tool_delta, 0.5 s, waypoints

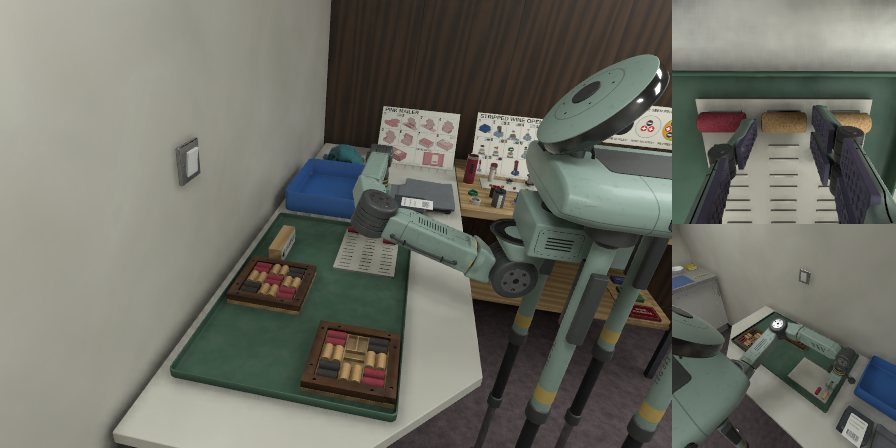R 171 689 1327, 0 100 0, 98 0 -19, 50. Base. Camera 741, 3 46 89, 100 -6 0

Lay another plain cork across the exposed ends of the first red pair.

R500500505500500500489 B500500500
